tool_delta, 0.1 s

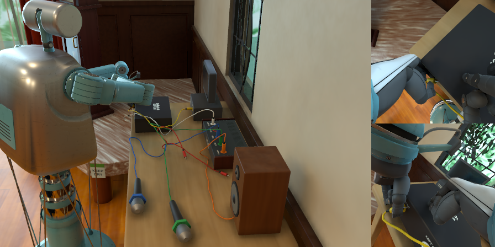R -215 770 1737, 15 95 28, 80 -28 53, 0, tips 21 44 81, 17 50 125, 6 44 74. L -273 824 1767, 16 77 -61, -7 -61 -79, 0, tips 7 -38 104, 19 -53 107, 6 -45 63. Base. Camera 862, 0 46 89, 100 -1 0

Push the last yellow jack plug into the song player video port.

R498495514503500500500t500500500i500498500m500500500 L509501500500500500500t515481488i505518486m500500500 B500500500
